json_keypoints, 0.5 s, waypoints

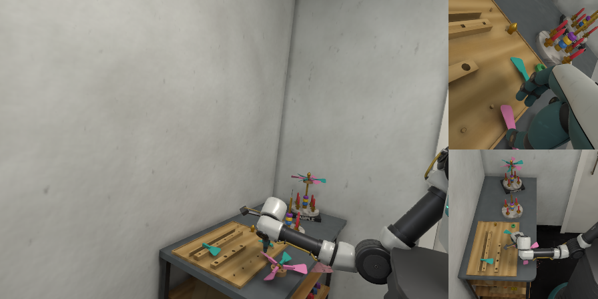R 522 -288 74, 2 -10 -99, 28 -95 10, 40, tips 15 19 124, 23 74 125, 6 74 125, -10 40 66, -21 39 60. Base. Camera 240 655 545, 47 -88 -12, -87 -48 9
{"arm": {"points": [519.4, -275.9, 193.1, 514.0, -259.6, 70.6, 530.8, -316.8, 76.9], "thumb": [15.1, 19.3, 124.4], "index": [23.5, 74.3, 125.3], "middle": [6.0, 74.3, 125.3], "ring": [-9.9, 40.1, 66.0], "little": [-21.4, 39.0, 59.7]}, "base": [0.0, 0.0, 0.000]}

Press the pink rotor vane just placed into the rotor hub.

{"arm": {"points": [495.3, -286.4, 186.1, 479.1, -265.0, 65.4, 516.0, -312.5, 67.0], "thumb": [15.2, 19.1, 124.4], "index": [23.4, 74.3, 125.3], "middle": [6.0, 74.3, 125.2], "ring": [-10.0, 40.3, 66.3], "little": [-21.1, 39.9, 59.5]}, "base": [0.0, 0.6, -0.001]}
